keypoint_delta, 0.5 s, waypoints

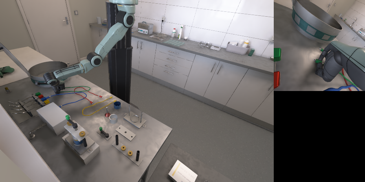R -630 749 917, -8 100 -1, -17 0 99, 0, tips 21 43 127, 25 68 130, 8 54 76, -13 50 68. Base. Camera 745, 4 59 80, 100 -7 0

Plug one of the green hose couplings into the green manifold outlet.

R515466495487498491487499491t506528483i506473481m500500501r500500500 B500500500
